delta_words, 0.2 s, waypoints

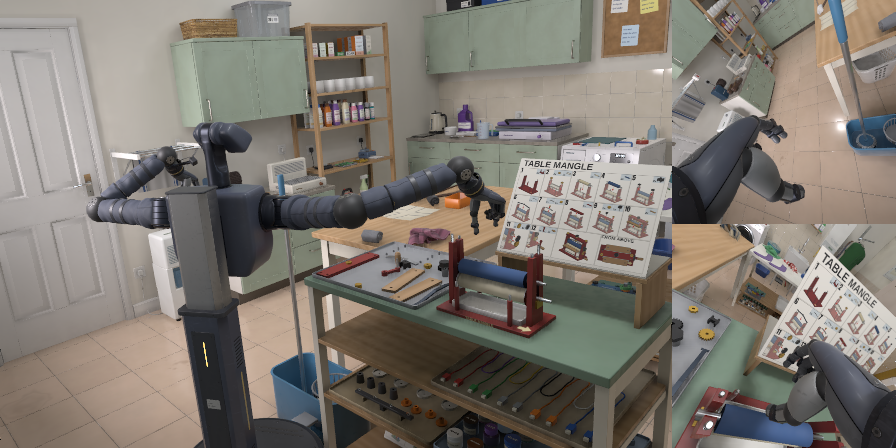R 397 452 1515, 4 100 7, 85 -7 52, 42, tips 15 8 124, 15 86 126, 7 44 74, -10 40 66, -21 39 59. L -619 431 2154, -1 100 0, -30 0 -95, 75, tips 15 -2 125, 24 -92 125, 6 -92 126, -10 -40 66, -21 -40 59. Base. Camera 701, -2 26 97, 100 8 0

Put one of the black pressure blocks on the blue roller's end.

R right 1 up 10 away 37 tipaway 4 cw 9 tipright 1 close 11t500507500i500491500m500500500r500500500l500500500 L right 0 open 1t500500500i500500500m500500500r500500500l500500499 B500500500
